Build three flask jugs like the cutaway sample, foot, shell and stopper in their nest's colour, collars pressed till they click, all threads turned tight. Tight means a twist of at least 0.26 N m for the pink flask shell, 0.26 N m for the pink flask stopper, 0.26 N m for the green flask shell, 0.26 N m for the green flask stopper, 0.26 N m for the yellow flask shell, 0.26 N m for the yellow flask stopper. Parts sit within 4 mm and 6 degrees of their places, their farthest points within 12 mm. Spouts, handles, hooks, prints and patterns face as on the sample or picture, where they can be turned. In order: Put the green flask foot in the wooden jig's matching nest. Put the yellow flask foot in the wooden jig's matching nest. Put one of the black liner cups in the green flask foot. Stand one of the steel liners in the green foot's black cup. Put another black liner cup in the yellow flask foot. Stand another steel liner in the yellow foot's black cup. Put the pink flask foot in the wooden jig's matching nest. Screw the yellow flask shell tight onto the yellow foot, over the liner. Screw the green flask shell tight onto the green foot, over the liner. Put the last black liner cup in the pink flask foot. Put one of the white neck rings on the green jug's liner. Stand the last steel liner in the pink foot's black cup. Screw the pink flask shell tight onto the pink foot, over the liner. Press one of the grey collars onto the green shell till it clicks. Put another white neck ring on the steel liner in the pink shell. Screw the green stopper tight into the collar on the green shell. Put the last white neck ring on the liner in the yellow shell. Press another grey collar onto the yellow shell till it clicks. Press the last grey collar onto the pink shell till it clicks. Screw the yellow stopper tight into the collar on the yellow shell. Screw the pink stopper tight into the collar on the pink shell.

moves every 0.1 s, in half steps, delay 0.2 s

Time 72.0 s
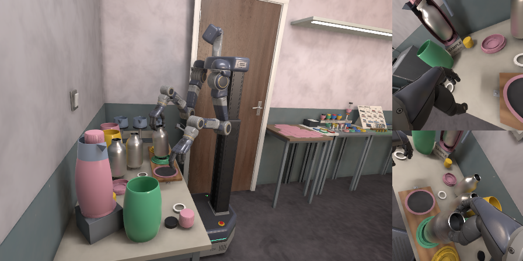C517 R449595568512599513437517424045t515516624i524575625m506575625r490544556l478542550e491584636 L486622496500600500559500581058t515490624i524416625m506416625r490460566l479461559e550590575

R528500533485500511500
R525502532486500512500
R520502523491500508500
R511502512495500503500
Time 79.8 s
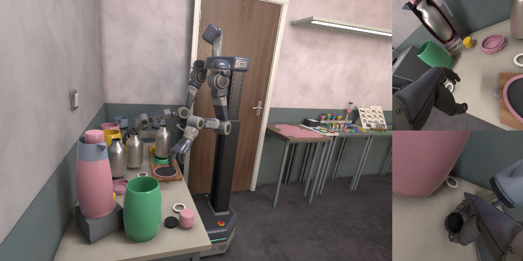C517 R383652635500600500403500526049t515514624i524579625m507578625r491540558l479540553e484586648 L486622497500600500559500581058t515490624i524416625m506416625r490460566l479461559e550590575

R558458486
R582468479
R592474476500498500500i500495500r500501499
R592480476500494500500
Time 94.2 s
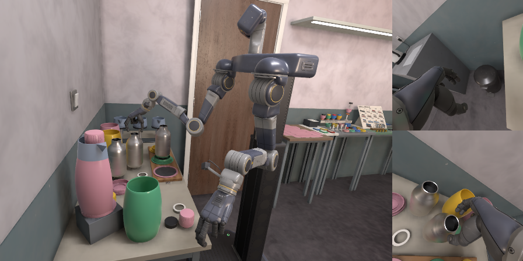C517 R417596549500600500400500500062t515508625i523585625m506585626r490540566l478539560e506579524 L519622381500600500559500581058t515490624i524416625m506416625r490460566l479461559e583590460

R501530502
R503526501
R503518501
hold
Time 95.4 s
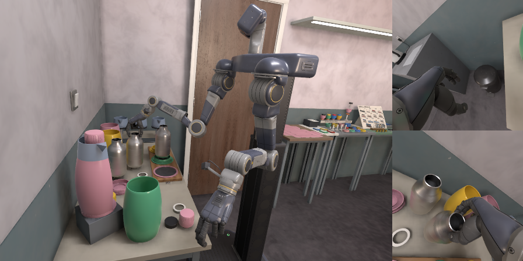C517 R417604549500600500400500500047t515514625i524577625m506576626r490540566l478539560e509581526 L519622381500600500559500581058t515490624i524416625m506416625r490460566l479461559e583590460

Ri499490499m500491498r500500497l501500497
Rt501519497i499488499m500489498r500500497l501501497
Rr500500497
Rr500500497l500500498
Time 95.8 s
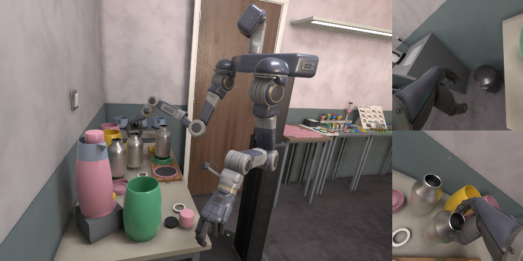C517 R417604549500600500400500500044t515517624i524577625m506576625r490540563l479539556e509581526 L519622381500600500559500581058t515490624i524416625m506416625r490460566l479461559e583590460

Rt501520496r500500497l500500498
R503496501
R503490501
R500478500r500501498l500501499
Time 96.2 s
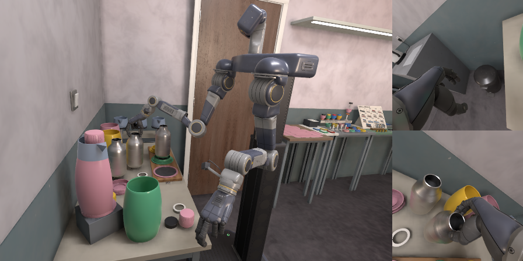C517 R417604549500600500400500500044t515517624i524576626m506575625r490540559l479540553e509581526 L519622381500600500559500581058t515490624i524416625m506416625r490460566l479461559e583590460

R500464500
R503448501500502500500
R503434501499504498500t502520496r499501499l500501499
R499424507499506498500e458466482
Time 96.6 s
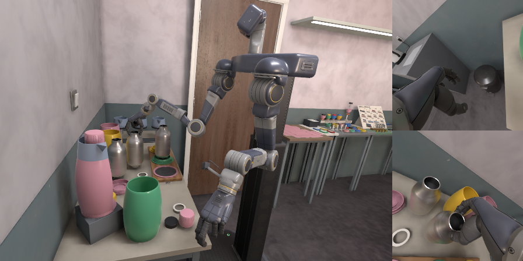C517 R417600549500600500400500500044t515517624i524576626m506575625r491541557l479541552e508580525 L519622381500600500559500581058t515490624i524416625m506416625r490460566l479461559e583590460

R496420514501508497500e452460484
R493426525501510497500r500502499e449460492
R489436538501510497500
R482450554498510497500
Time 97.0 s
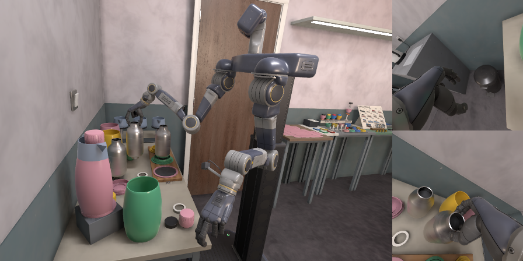C517 R416585551501600500400501504044t515517624i524576626m506575625r490541556l478542551e499574522 L519622381500600500559500581058t515490624i524416625m506416625r490460566l479461559e583590460

R479466569498510497500
R477480582501510497500
R477490589501510497500
R485494591499510498500
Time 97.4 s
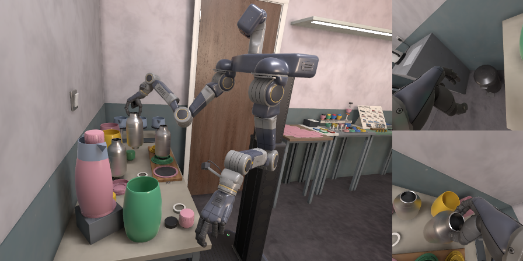C517 R412574562504600499401504512044t515517624i524576626m506575625r490543555l478542551e488565525 L519622381500600500559500581058t515490624i524416625m506416625r490460566l479461559e583590460

R494496591499510498500e471476542
R505498587500510500500e476480539
R517498580500510500500
R533498575501510497500
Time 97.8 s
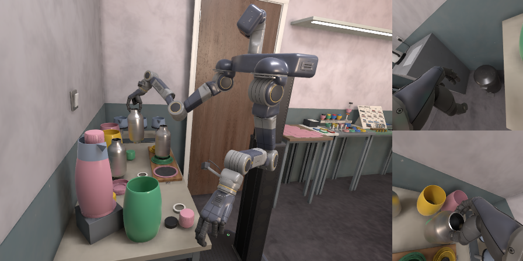C517 R409573582506600498402506520044t515517624i524576626m506575625r490543555l478542551e480559536 L519622381500600500559500581058t515490624i524416625m506416625r490460566l479461559e583590460

R547496572501510497500
R562496569499510498500
R570496564498510497500
R575502559500510496500
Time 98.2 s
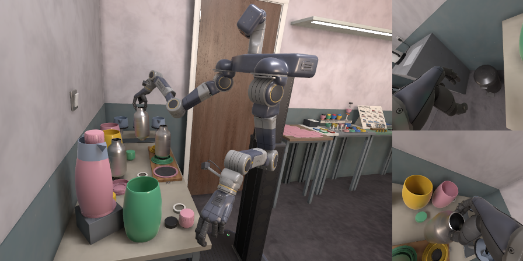C517 R415573599507600498404508527044t515517624i524576626m506575625r490543555l478542551e477558544 L519622381500600500559500581058t515490624i524416625m506416625r490460566l479461559e583590460

R573510553501510497500
R563522543499510498500e511516515
R551536533498510497500e514518508
R536546523500508496500e518522504
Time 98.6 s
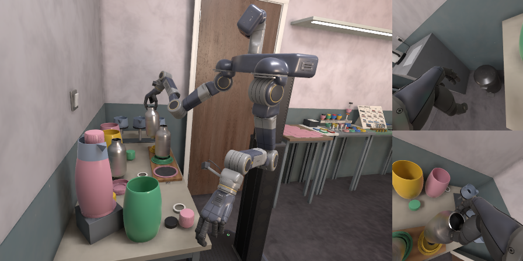C517 R431574613509600496407510535044t515517624i524576626m506575625r490543555l478542551e479561550 L519622381500600500559500581058t515490624i524416625m506416625r490460566l479461559e583590460

R525550516501506497500e521524497
R513548507499504498500e519522494
R505542502500504500500e517520493
R502528499500502500500e512514493
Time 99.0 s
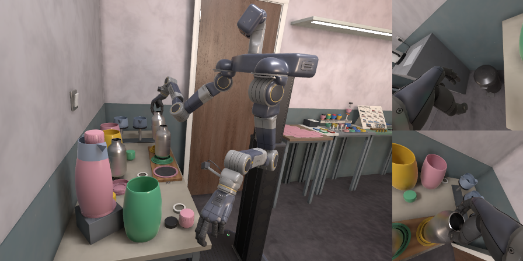C517 R439585619511599495409512540044t515517624i524576626m506575625r490543555l478542551e483566551 L519622381500600500559500581058t515490624i524416625m506416625r490460566l479461559e583590460

R501514497e505506497
R502504499e501502497
hold
hold
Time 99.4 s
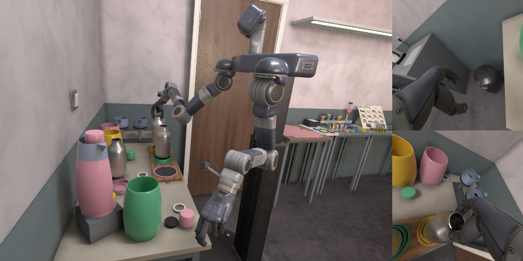C517 R439592619511599494410513542044t515517624i524576626m506575625r490543555l478542551e486569550 L519622381500600500559500581058t515490624i524416625m506416625r490460566l479461559e583590460

hold
hold
R503496498
R503494498
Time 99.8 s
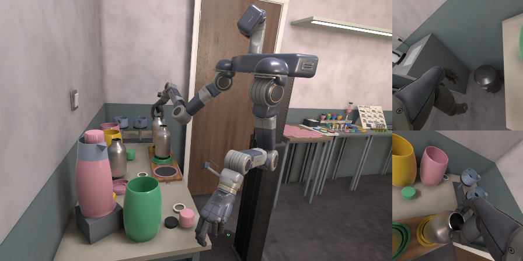C517 R439592619511599494410513542044t515517624i524576626m506575625r490543555l478542551e486569550 L519622381500600500559500581058t515490624i524416625m506416625r490460566l479461559e583590459

Rt500520496i499489498m500491498
hold
hold
R497502502499500498500
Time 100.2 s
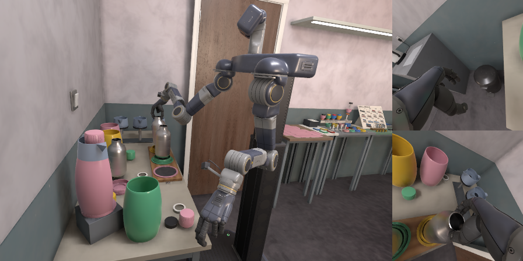C517 R439592619511599494410513542044t515517624i524576626m506575625r490543555l478542551e486569550 L519622381500600500559500581058t515490624i524416625m506416625r490460566l479461559e583590459

R490508506500500496500
R491510508500500496500
R491506505498500497500
R493502504
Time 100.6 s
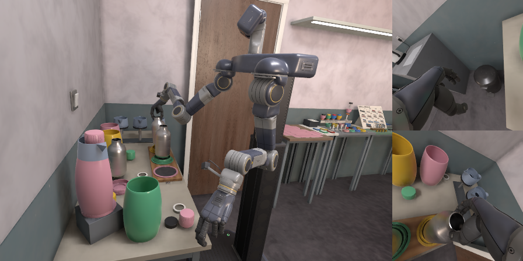C517 R438593619513599494410514541044t514517624i524576626m506576626r490543555l478542551e485568550 L519622381500600500559500581058t515490624i524416625m506416625r490460566l479461559e583590459

R495498503
R498498501501500502500
R503498498503500505500
R518498492505500509500t503520496
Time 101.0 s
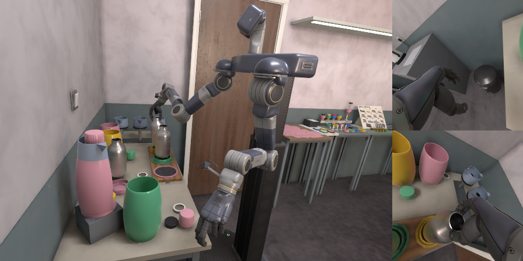C517 R436595621515599493410516541044t514517624i524576626m506576626r490543555l478542551e484567552 L519622381500600500559500581058t515490624i524416625m506416625r490460566l479461559e583590459

R532500484506500515500
R539502483507500517500
R537502484506500515500
R526504490504500511500
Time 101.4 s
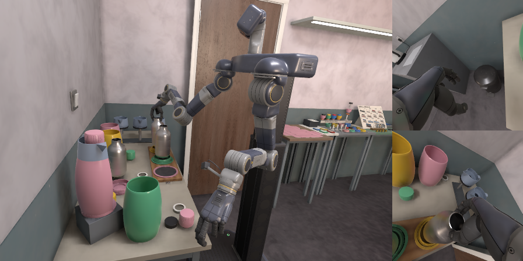C517 R439595619508600497410508542044t515517624i524576626m506575626r490543555l478542551e488571548 L519622381500600500559500581058t515490624i524416625m506416625r490460566l479461559e583590460

R516504496503500505500
R508504498
hold
hold
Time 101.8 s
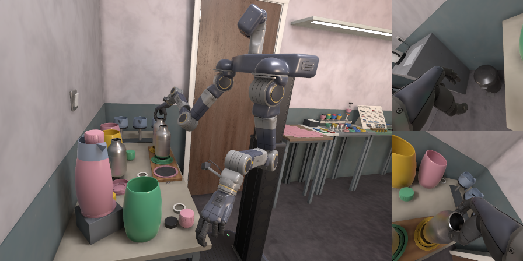C517 R444595617499600501409499542044t515517624i524576626m506575625r490543555l478542551e495577544 L519622381500600500559500581058t515490624i524416625m506416625r490460566l479461559e583590459

R503498501
R503494501
R498494501
R497492502
R500496500
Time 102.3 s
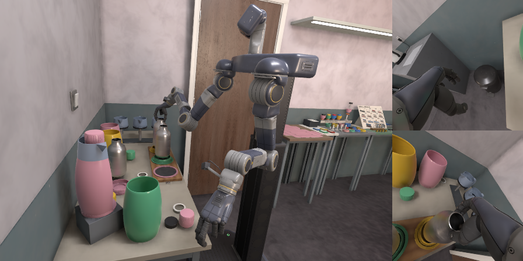C517 R445595617499600501409499542044t515517624i524576626m506575626r490543555l478542551e495577544 L519622381500600500559500581058t515490624i524416625m506416625r490460566l479461559e583590459

R502500499
R502504499
hold
R502500499
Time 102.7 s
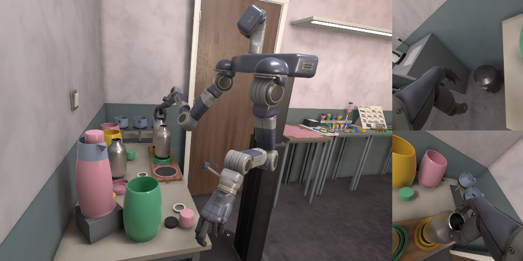C517 R444595617500600501409499542044t515517624i524576626m506575626r490543555l478542551e494577544 L519622381500600500559500581058t515490624i524416625m506416625r490460566l479461559e583590459

Rt500520496
hold
hold
R503500501t501510499i499495499m500495499
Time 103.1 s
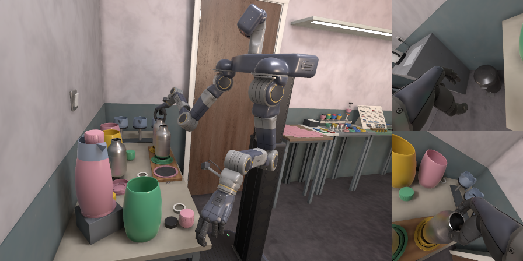C517 R444596617499600501409499542044t515517624i524576626m506575626r490543555l478542551e495577544 L519622381500600500559500581058t515490624i524416625m506416625r490460566l479461559e583590459

Rt501500500i500500501m500499500
Rt501498500i500501500m500501500
Rt500498500i500503500m500503500
Rt500497500i500504500m500504500
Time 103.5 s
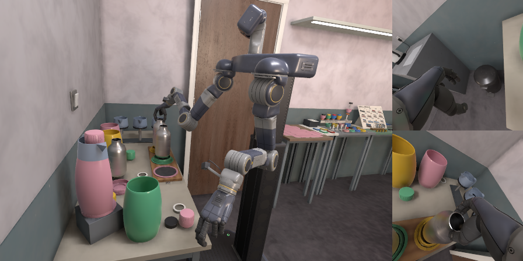C517 R444596617499600501409499542046t515516625i524577626m506576626r490543555l478542551e495577544 L519622381500600500559500581058t515490624i524416625m506416625r490460566l479461559e583590459

Rt500494500i500507500m500508500r500499502l500499501
Rt500495500r500498506l501497503
Rt500497500r500499504l501498505
Rm500501500r500497504
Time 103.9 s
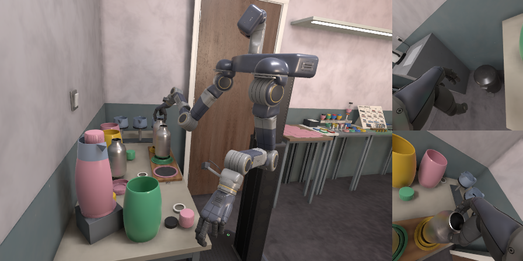C517 R444596617500600501409499542057t515510625i524583626m506582626r490542557l478541551e495577544 L519622381500600500559500581058t515490624i524416625m506416625r490460566l479461559e583590459

Rr500499505l500500502
Rl500500502
Ri500499500r500501503
R502496499t500501500r500500502l500500502
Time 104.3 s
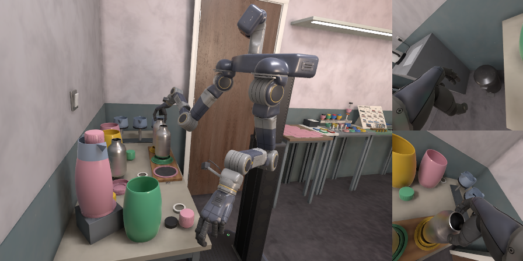C517 R444596617500600501409499542061t515509625i524585626m506585626r490540563l479539556e495577544 L519622381500600500559500581058t515490624i524416625m506416625r490460566l479461559e583590459

hold
R502494499l500500502
R503486501
R503472501
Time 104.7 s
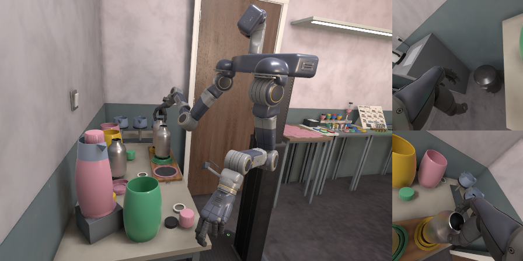C517 R444596617500600501409499542060t515509625i524584626m506585626r490540566l478539558e495577544 L519622381500600500559500581058t515490624i524416625m506416625r490460566l479461559e583590459

R503458501
R503456498e476480502
R502468499
R502480499
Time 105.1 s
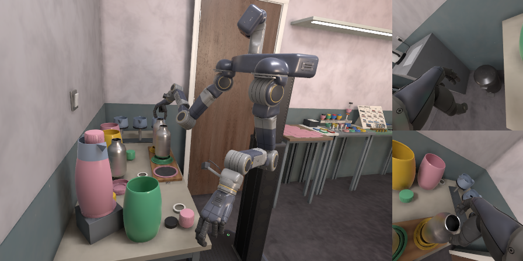C517 R444589617499600501409499542060t515509625i524584626m506585626r490540566l478539559e492575545 L519622381500600500559500581058t515490624i524416625m506416625r490460566l479461559e583590459

hold
R503496501
hold
hold
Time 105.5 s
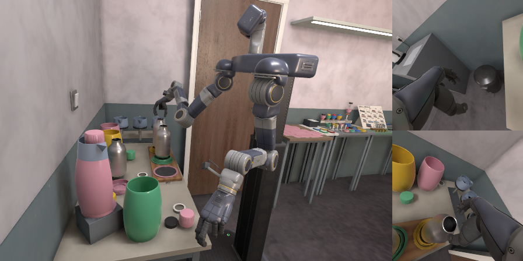C517 R444585617500600501409499542060t515509625i524584626m506585626r490540566l478539559e489572546 L519622381500600500559500581058t515490624i524416625m506416625r490460566l479461559e583590459

hold
hold
hold
R502500499
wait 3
Rt500498500i500503499
Rt500488500i500515497m500508499r500500506l501500501
Rt497473496i498527493m500520496r498508526l501498514
Rt498464488i497534487m499531490r495543547l497520540
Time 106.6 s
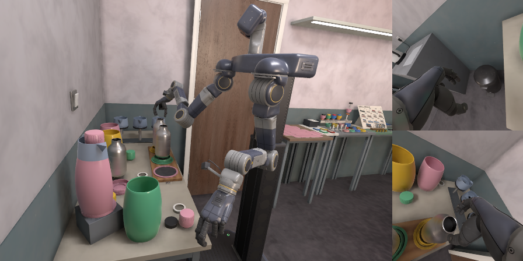C517 R444586617500600501409499542062t515508625i524586625m506585626r490540566l478539559e489572546 L519622381500600500559500581058t515490624i524416625m506416625r490460566l479461559e583590459

Rt501468483i498530485m498535485r496581534l492562539
Rt501480485i499519488m498523488r499579509l489584508
Rt501492492m499514492l491563484
Rt500498497r501518491l498528480
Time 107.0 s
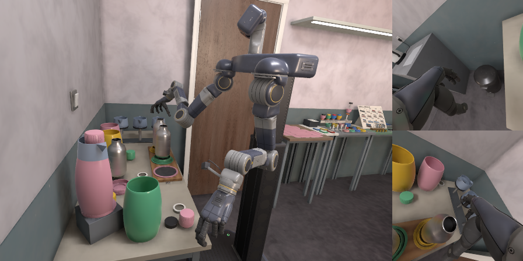C517 R444586617500600501409499542096t514468612i521625611m505622614r486600616l473579606e489572546 L519622381500600500559500581058t515490624i524416625m506416625r490460566l479461559e583590459

Rl501507491
R503498501e508508507
Re523522521
Re534528531
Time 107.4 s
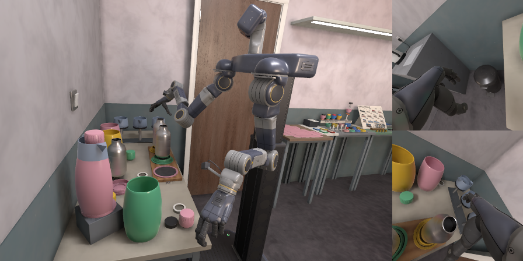C517 R444586617499600501409499542096t515464607i521630607m504630609r487630605l469623586e489572546 L519622381500600500559500581058t515490624i524416625m506416625r490460566l479461559e583590459

Re536528532
Re535524533
Re533522534
Re532520532
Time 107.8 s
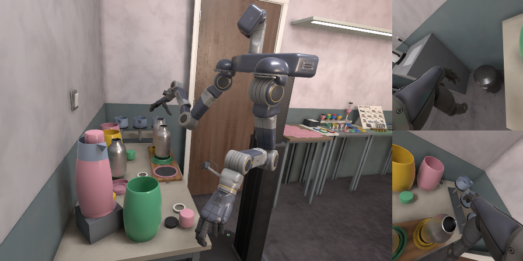C517 R444586617500600501409499542096t515464606i521630607m504630609r487631604l470623586e496578552 L519622381500600500559500581058t515490624i524416625m506416625r490460566l479461559e583590460

Re531516531
Re527512528
hold
hold
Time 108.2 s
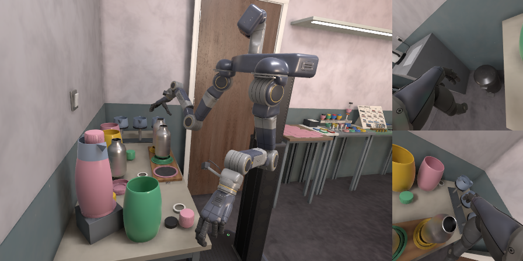C517 R444586617500600501409499542096t515464606i521630607m504630609r487631604l470623586e503582559 L519622381500600500559500581058t515490624i524416625m506416625r490460566l479461559e583590459

hold
R498498485501498502500t500504504i500494505m500493505r500494505l502495506
R494498464501496502500t500512509i500488510m500487510r500488510
R488498438500492500500t500511509i500489509m500487509r500488510l501495505
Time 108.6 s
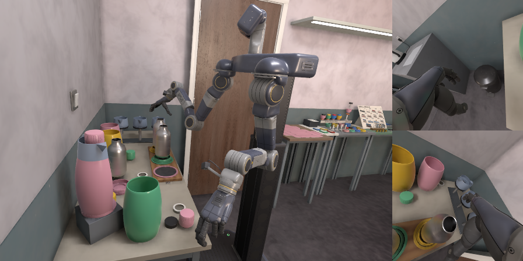C517 R444586617499600501409499542096t515464607i521630607m504630609r487631605l470622587e505583561 L519622381500600500559500581058t515490624i524416625m506416625r490460566l479461559e583590459

R483498413500488500500t501509507i500495504m500495504r500495504l500496504
R480498399500486500500t501503503r500496502
R480498394500486500500t500497497i500498501m500499500
R480500394497486499500t500494495i500497502m500498501
